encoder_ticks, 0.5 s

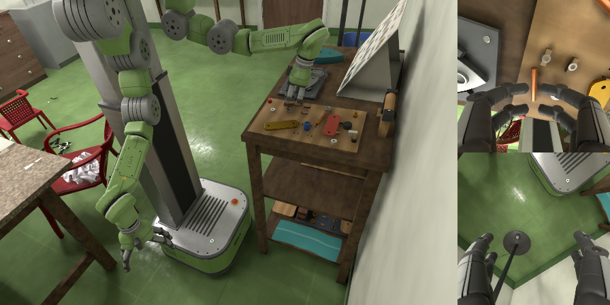R joints 68 -38 45 74 150 98 29, 175 -430 700, 0 0 -100, 60 80 0, 126, tips 18 -74 147, 18 74 147, -18 74 147, -18 -74 147. L joints 6 -23 84 38 122 149 -139, 421 219 887, -25 -8 -96, 29 -96 0, 14, tips 18 15 130, 18 -15 130, -18 -15 130, -18 15 130. Torso joints 742. Base. Camera 692 -651 1483, -42 61 -67, 88 45 -14
2820,1621,2557,2893,3757,3162,2383,126,18,-74,147,18,74,147,-18,74,147,-18,-74,147,2114,1783,3000,2481,3435,3746,461,14,18,15,130,18,-15,130,-18,-15,130,-18,15,130,742,0,0,2048

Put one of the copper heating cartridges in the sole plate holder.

2820,1621,2557,2893,3757,3161,2383,126,18,-74,147,18,74,147,-18,74,147,-18,-74,147,2114,1784,2959,2513,3461,3715,491,15,18,15,130,18,-15,131,-18,-15,131,-18,15,131,742,0,0,2048
